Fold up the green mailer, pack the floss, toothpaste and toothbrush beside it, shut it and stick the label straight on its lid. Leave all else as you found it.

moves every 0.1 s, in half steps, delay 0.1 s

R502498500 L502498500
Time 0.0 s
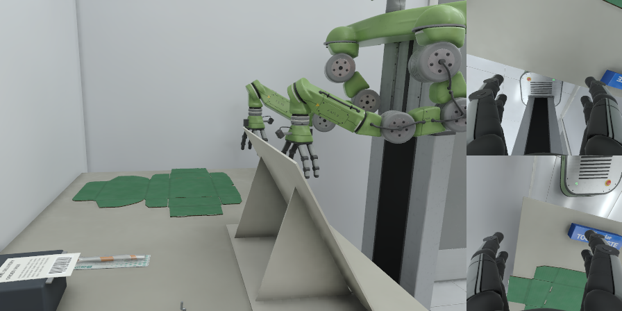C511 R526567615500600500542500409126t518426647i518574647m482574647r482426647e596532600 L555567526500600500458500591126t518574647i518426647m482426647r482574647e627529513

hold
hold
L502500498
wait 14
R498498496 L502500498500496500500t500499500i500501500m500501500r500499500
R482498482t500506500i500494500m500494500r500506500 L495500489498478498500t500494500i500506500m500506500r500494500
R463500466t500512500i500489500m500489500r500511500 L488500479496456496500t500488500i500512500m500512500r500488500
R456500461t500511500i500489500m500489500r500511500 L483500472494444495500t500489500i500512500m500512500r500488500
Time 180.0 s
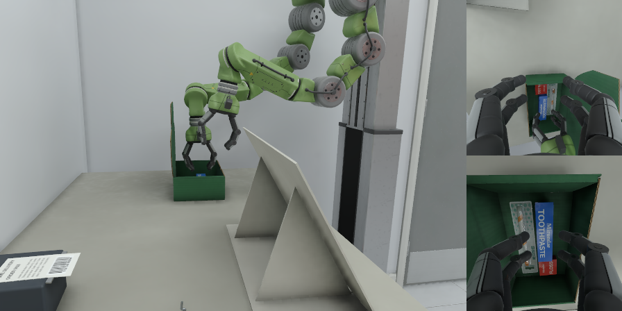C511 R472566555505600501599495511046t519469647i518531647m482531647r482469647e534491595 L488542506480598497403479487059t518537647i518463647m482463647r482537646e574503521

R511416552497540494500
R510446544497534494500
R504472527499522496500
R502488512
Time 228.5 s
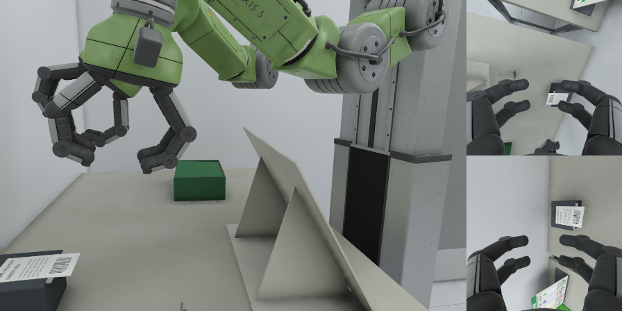C511 R437517377437577486575564516043t518470631i518529630m482530631r482470631e512489451 L468521338478598500408479466044t518530630i518470630m482471630r482530631e540490379

R498540506499500502500
R496584505499500504500
R495608509500500506500
R496604509498500506500
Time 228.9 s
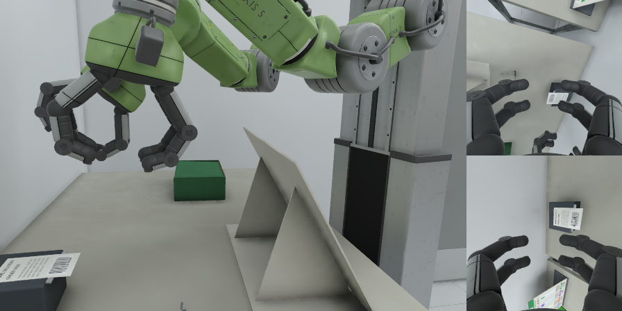C511 R436525378436576486574565516043t518470631i518529630m482530631r482470631e513492453 L468521338478598500408479466044t518530630i518470630m482471630r482530631e540490379

R496604509498500506500
R496602509498500506500
R497594507498500506500
R500582506498500506500
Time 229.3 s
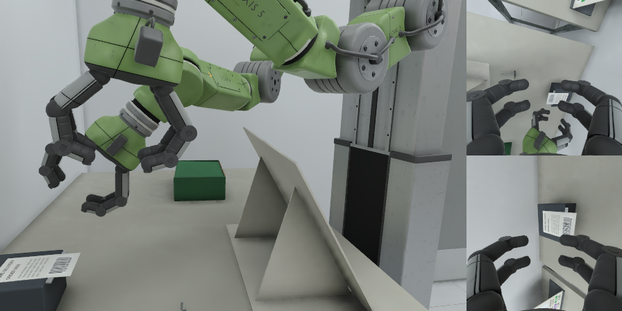C511 R435547379433573486572568515043t518470631i518529630m482530631r482470631e514498455 L468521338478598500408479466044t518530630i518470630m482471630r482530631e540490379

R500568504498500506500
R500558504
R501552503499500504500
R499548502499500504500
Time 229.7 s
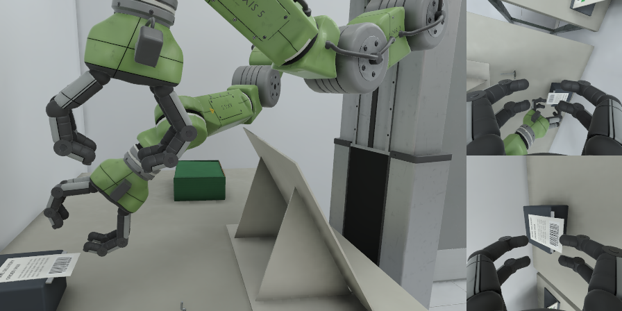C511 R434562379431571486570570514043t518470631i518529630m482530631r482470631e514500455 L468521338478598500408479466044t518530630i518470630m482471630r482530631e540490379

R501538503
R501522503
R501508503499498502500
R501502503
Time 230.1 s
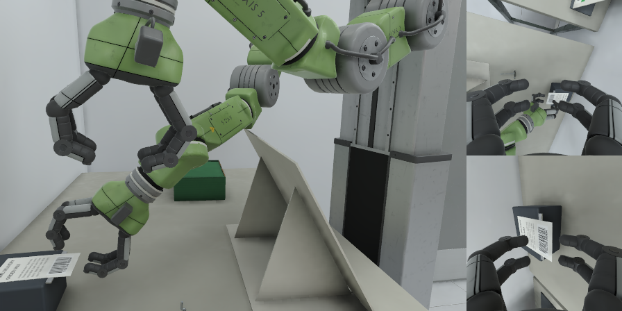C511 R434570379430570486568572514043t518470631i518529630m482530631r482470631e513500452 L468521338478598500408479466044t518530630i518470630m482471630r482530631e540490379

hold
hold
hold
R497504501499500502500t500506500i500495500m500495500r500505500
R494512500499500504500
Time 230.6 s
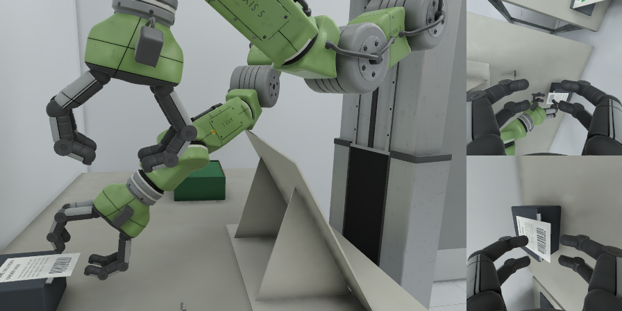C511 R434571379429569485568572514043t518470631i518529630m482530631r482470631e513500452 L468521338478598500408479466044t518530630i518470630m482471630r482530631e540490379

R490514498498500506500i500495500m500495500r500505500
R488512498497500507500i500495500m500495500r500505500
R490506498497500507500t500501500i500495500m500495500r500505500
R493502502t500502500i500495500m500495500r500505500
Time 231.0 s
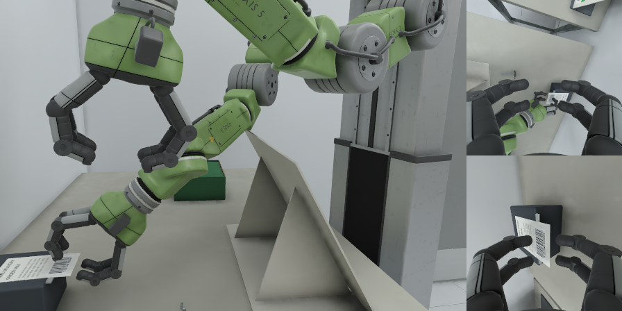C511 R432573379427566484565575514032t518476631i518524630m482524631r482476630e511499450 L468521338478598500408479466044t518530630i518470630m482471630r482530631e540490379

R497500503499500502500t500503500i500495500m500495500r500505500
R499498502499500502500t500504500i500495500m500495500r500505500
Rt500504499i500495500m500495499r500505500
Rt500504499i500495500m500495500r500505500
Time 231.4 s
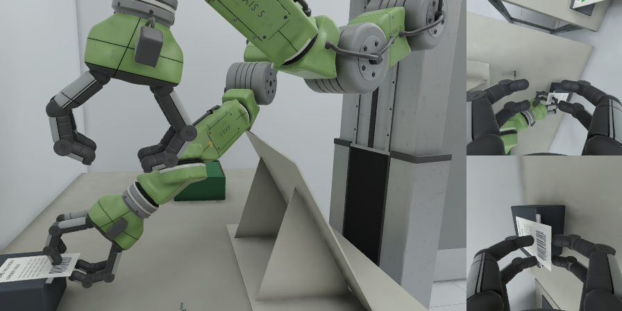C511 R430574378425565484563576513023t518479631i518518630m482518631r482482630e511498449 L468521338478598500408479466044t518530630i518470630m482471630r482530631e540490379

Rt500504500i500495500m500495500r500505500
Rt500504500i500495500m500495500r500505500
Rt500504500i500495500m500495500r500505500
Rt500504500i500495500m500495500r500505500
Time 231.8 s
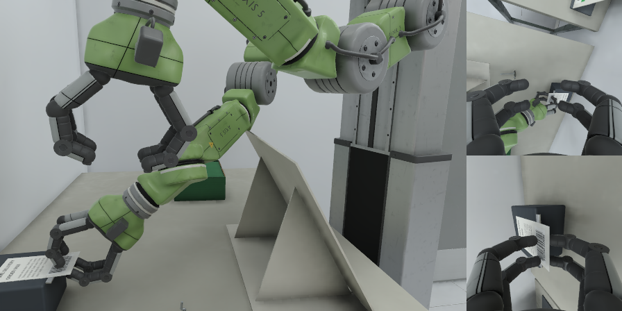C511 R431574378425564484563576513011t518485631i518511630m482512631r482488630e511498449 L468521338478598500408479466044t518530630i518470630m482471630r482530631e540490379

Rt500504500i500495500m500495500r500505500
Rt500504500i500495500m500495500r500501500
Rt500505500i500500499m500500499
Rt500500499i500499499m500499499r500502499
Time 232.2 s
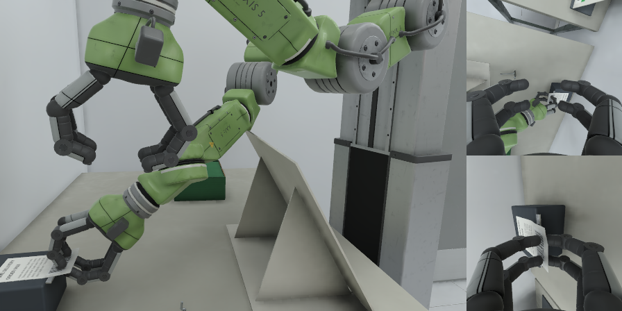C511 R431574378425564484563577513003t518489631i518508631m482508631r482490631e511498449 L468521338478598500408479466044t518530630i518470630m482471630r482530631e540490379

Rt500505496i500490494m500491494r500511494
R501498503t500509493i500481488m500482488r500518488
R501490503t500513491i500477483m500477483r500524483
R502482505i500480485m500480486
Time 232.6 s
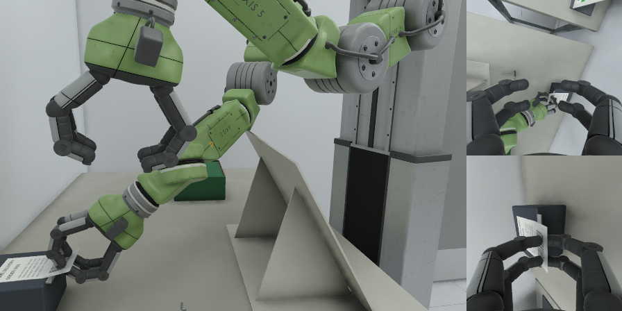C511 R430573378425564484563577513000t518490629i518505630m482506630r482490630e511498449 L468521338478598500408479466044t518530630i518470630m482471630r482530631e540490379

R509466505t500513491i500484488m500484489
R512442507501500498500
R509420504t501513491
R510416506501500498500
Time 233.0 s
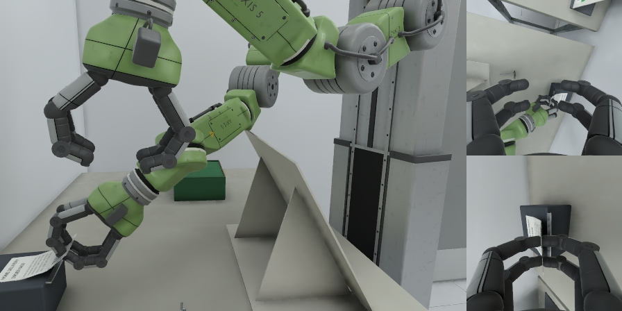C511 R431564378426565484563576513000t518491629i518503629m482503629r482491631e514501455 L468521338478598500408479466044t518530630i518470630m482471630r482530631e540490379

R518416505501496498500
R526416504500490500500
R543420506500480500500
R555420506500474500500
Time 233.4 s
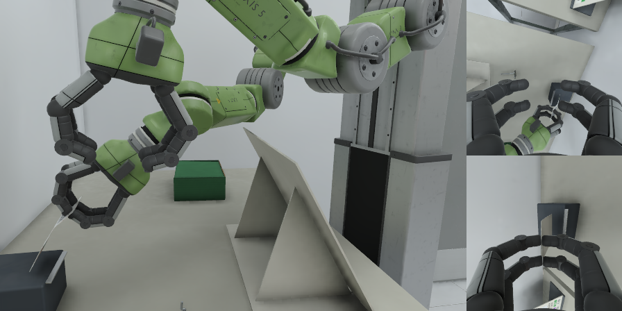C511 R435549379427565481564576516000t519491630i518503629m482503629r482491631e517501459 L468521338478598500408479466044t518530630i518470630m482471630r482530631e540490379

R564424507499470502500r500523482
R566424506499468502500
R566426506499468502500
R562428506499468502500
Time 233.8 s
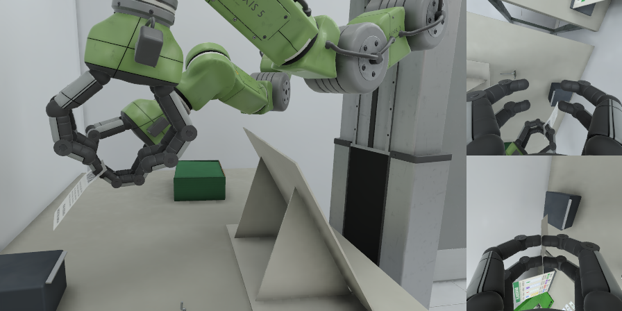C511 R447533379432565466559576528000t519491630i518503629m482504629r482491631e523503469 L468521338478598500408479466044t518530630i518470630m482471630r482530631e540490379

R547444505499476502500
R531464503499484502500
R516484502500492500500
hold
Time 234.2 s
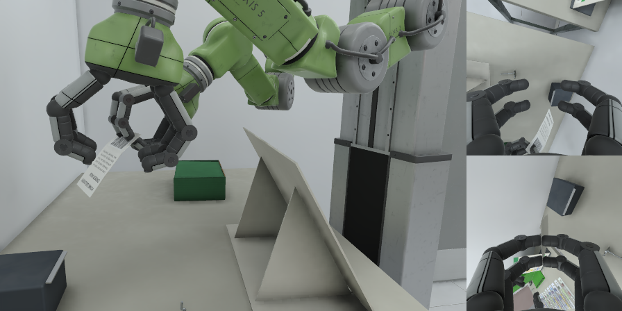C511 R458521380438564454552577538000t519491630i518503629m482504629r482491631e527503476 L468521338478598500408479466044t518530630i518470630m482471630r482530631e540490379

Rt499513490i500484489m500485490r500523481
hold
hold
B499498499
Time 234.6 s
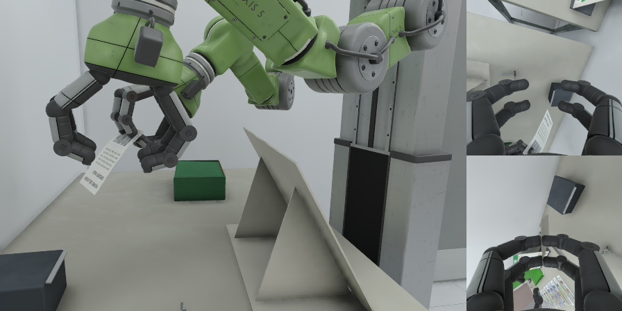C511 R458521380439564454552577538000t518491630i518503629m482504629r482492631e527503476 L468521338478598500408479466044t518530630i518470630m482471630r482530631e540490379

B497493495
R501498503 B492485489
B488476483
B484468478
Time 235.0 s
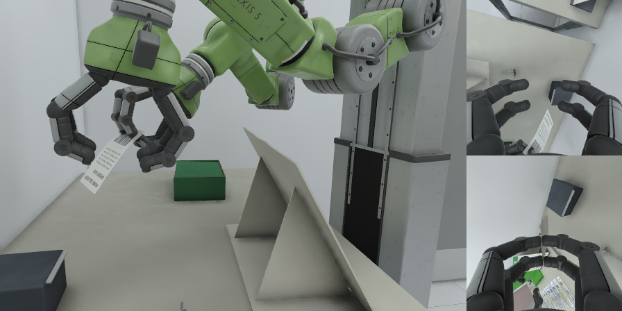C511 R457522383438565455552576538000t517491630i518503629m482504629r482492631e528503480 L466522341478598501408479467044t518530630i518470630m482471630r482530631e539490383

B480461472
B476454467
Rt501513490m500485491r500523480 B473448463
B470444461
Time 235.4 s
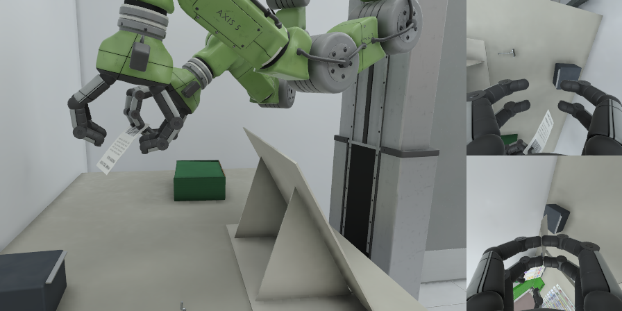C511 R454521410435564460555576533000t517491630i518503629m482504629r482492631e532503500 L460521368478598502406479475044t518530630i518470630m482471630r482530631e536490403

B468441458
B466438455
B466436453
B465435453
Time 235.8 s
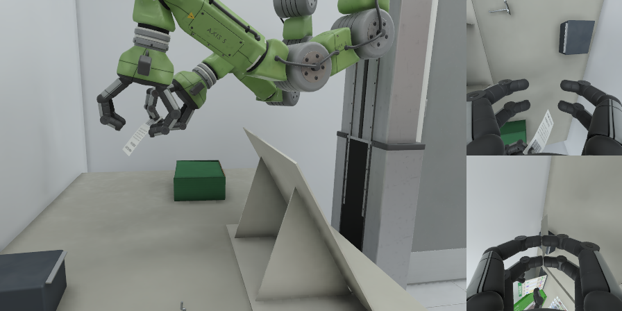C511 R455521457430564469559576526000t518491629i518503629m482504629r482492631e545503540 L455521414479598505403479488044t518530630i518470630m482471630r482530631e534490443

B465436454
B466437455
B468440456
B470443459
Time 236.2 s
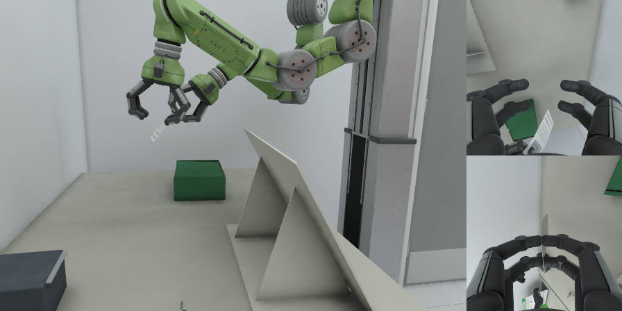C511 R460521497427564477562577518000t518491629i518503629m482504629r482492631e557503564 L455521455479598507402479499044t518530630i518470630m482471630r482530631e537490469

B472448462
B475453467
Ri500485489r500523479 B479459471
B483466476
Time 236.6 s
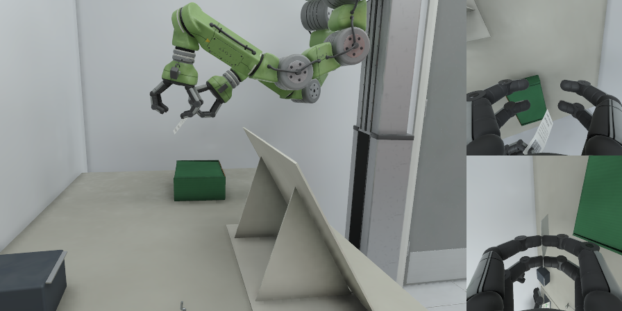C511 R470521537425564486563577511000t518491629i518503629m482504629r482492631e576503594 L460521496480598509403479511044t518530630i518470630m482471630r482530631e543490502

B487474481
B490481487
B495490493
hold
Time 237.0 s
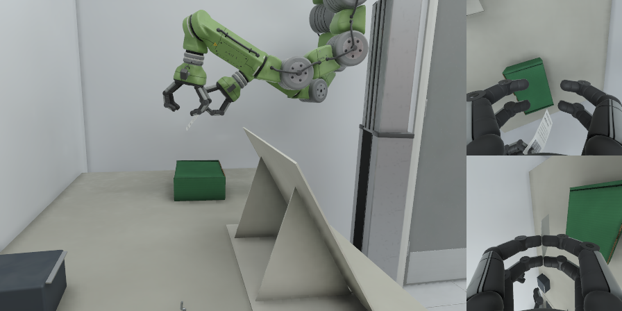C511 R476521554424564490564577507000t518492629i518503629m482504629r482492631e583503603 L464521513481598510403479516044t518530630i518470630m482471630r482530631e546490513

hold
hold
hold
Rm500485492r500523478
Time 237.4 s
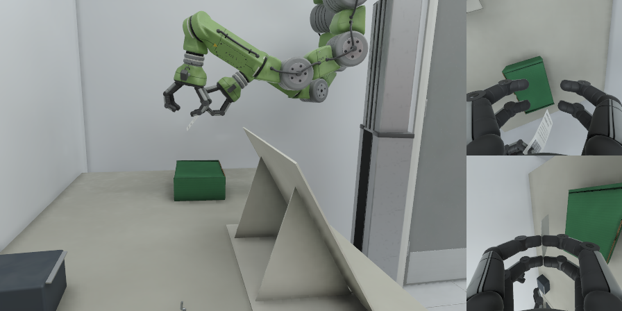C511 R475521553424564490564576508000t518492629i518503629m482504629r482492631e583503603 L463522512481598511403479516044t518530630i518470630m482471630r482530631e546490513

hold
hold
hold
hold
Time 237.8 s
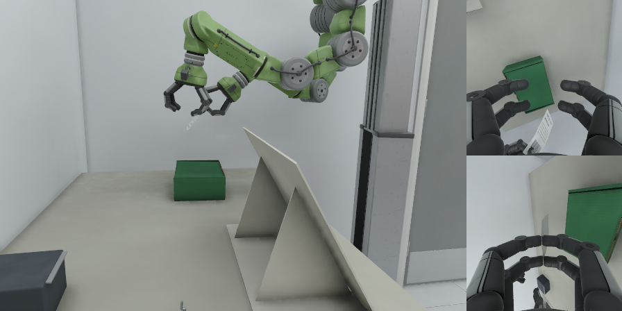C511 R476521554424564490564577508000t518492629i518503629m482504629r482492630e583503603 L464521513481598511404479516044t518530630i518470630m482471630r482530631e547490513

R503546495499500508500
R507594493498502516500 L499504506
R511620492499502518500 L485532533497492496500
R509612491497502521500 L467564562495486493500
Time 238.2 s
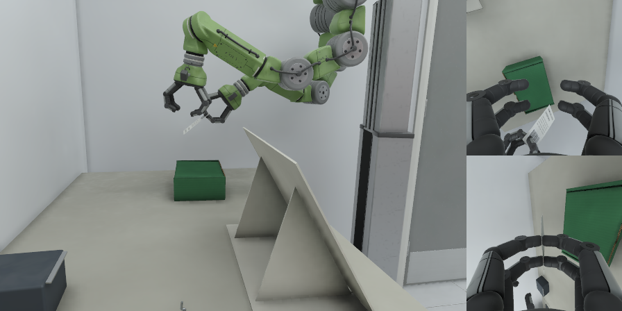C511 R476530552421561491560580507000t518492629i518503629m482504629r482492630e586506605 L463522513481598511403479516044t518530630i518470630m482471630r482530631e546490513

R505600493498500516500 L458584579495482491500
R501582494498498512500 L454590582495482491500
R495558497 L454588580497482490500
R494538499 L455586578497482492500
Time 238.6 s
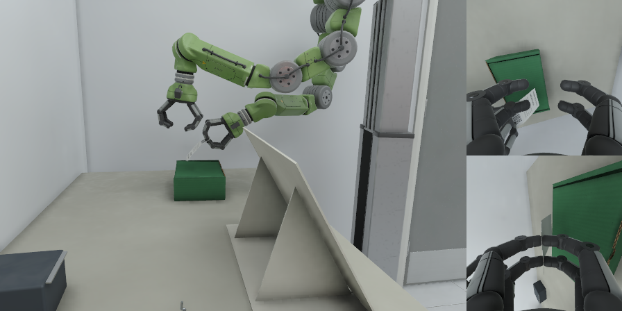C511 R476552551414551490550586506000t518492629i518503629m482504629r482492630e588510606 L454540528488599505401488504044t518530630i518470630m482471630r482530631e536492520

R496516499 L455586578495482493500
R502506502t500513489i500485490r500523477 L459584577495482493500
L469562561497486496500
R502498502 L480538542498492498500
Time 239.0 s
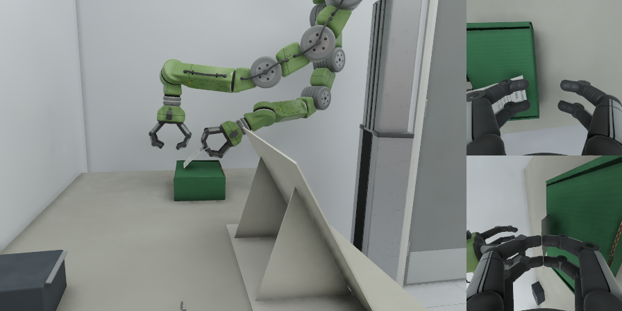C511 R475556550414550490550586506000t518492629i518503629m482504629r482492630e587510605 L446555542494600500400494493044t518530630i518470630m482471630r482530631e526488527

L491518520500496500500
hold
hold
hold
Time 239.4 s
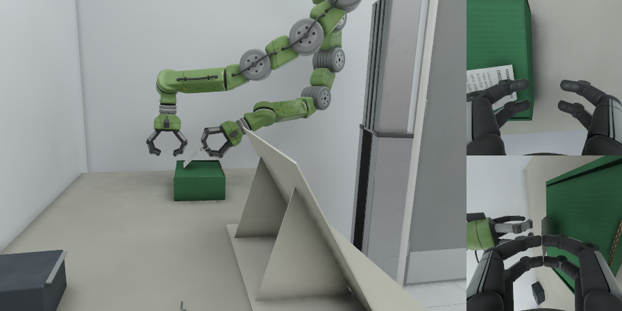C511 R475556551414550490550586506000t518492629i518503629m482504629r482492630e588510605 L443561547495600499401495489044t518530630i518470630m482471630r482530631e520483530

hold
hold
R500506502 L517510504
R502514502 L531522505
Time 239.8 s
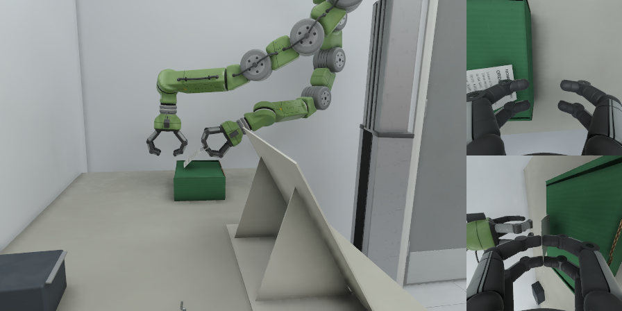C511 R475556550414550490550586506000t518492629i518503629m482504629r482492630e587510605 L443561547495600500401495489044t518530630i518470630m482471630r482530631e521484530

R504518499 L541530506
R504520499 L539528504
R502522500 L533528505
R502520502 L525524504
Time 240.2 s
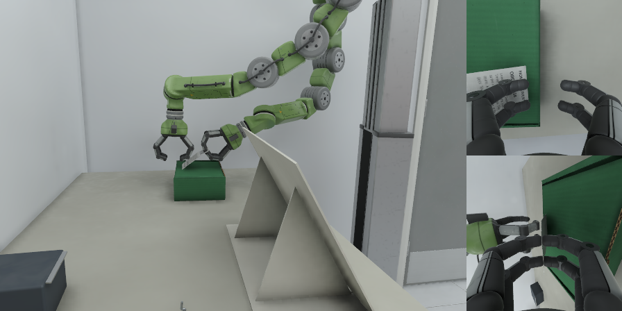C511 R475559550414550490550586506000t518492629i518503629m482504629r482492630e587511605 L449566548495600500401495489044t518530630i518470630m482471630r482530631e527490530

R502512502i501485491m501486493 L514522502
R502506502 L510520500
L506516501
L508516501
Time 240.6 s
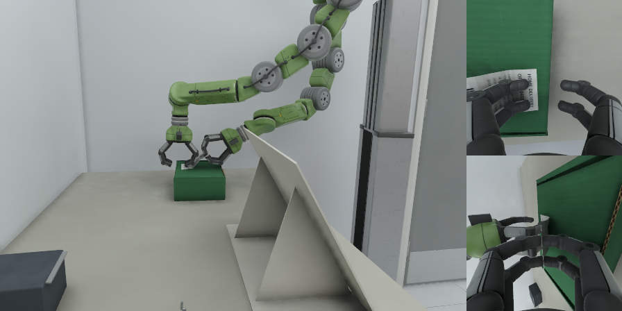C511 R475562551414550490550586506000t518492629i518503630m482504630r482493630e586511604 L453572548495600500401495489044t518530630i518470630m482471630r482530631e529492530

Lm500499501
Rm501485492 L506510499m500498502
Li500498502m500497503
L506510499498500502500i500498503
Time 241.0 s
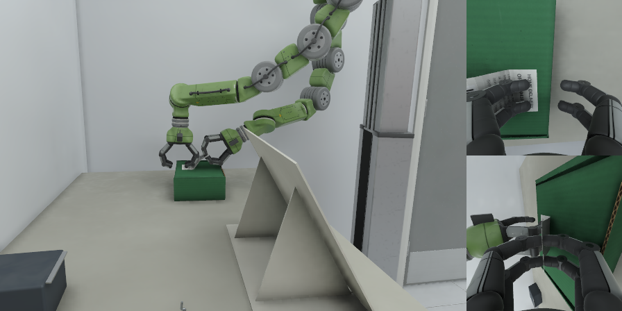C511 R475563551414551490550586506000t518492629i518504630m482505630r482493630e586511604 L453572548495600500401495489042t518530630i518472629m482472628r482530631e529492530

Lm500496504
L506510499i500497503
R502500500 Li500497503m500496504
Ri501484489m501485491 Li500497503m500496504
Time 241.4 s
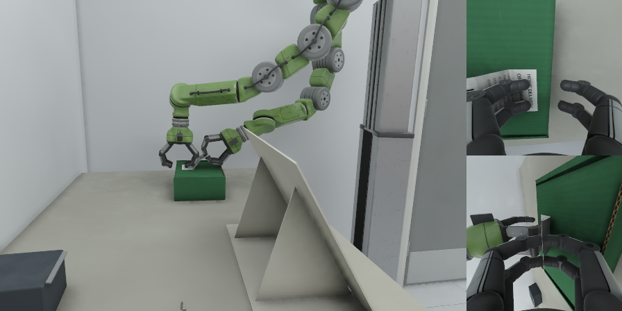C511 R475563551414550490550586506000t518492629i518504630m482505630r482493630e586511604 L453572548494600499401494489043t518530630i518471629m482472629r482530631e529492530

R502498502 Lm500496504
Li500497503
Lm500495504
Rt500508493i500489493m500490494r500517486 Li500496503
